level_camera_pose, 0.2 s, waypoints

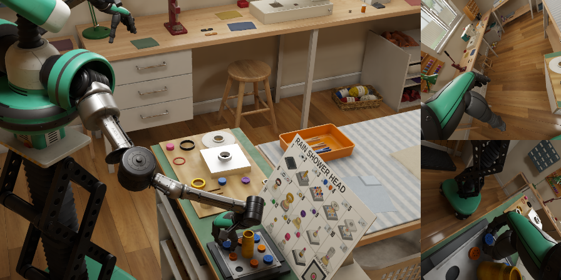R 47 1146 1161, 9 99 7, -71 1 70, 26, tips 15 24 125, 24 65 125, 6 66 126, -10 42 58, -22 41 53. L -328 784 1881, 0 100 0, -61 0 -79, 96, tips 15 12 123, 21 -106 124, 4 -106 125, -13 -107 122, -28 -104 102. Base. Camera 1189, 0 56 83, 100 0 0
R512787540509599507429501570026t500500500i500500500m500500500r500500500l500500500 L418696720500600500439500421096t500500500i500500500m500500500r500500500l500500500 B500500500

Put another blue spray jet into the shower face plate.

R512787540509599507429501570031t500497500i500502500m500502500
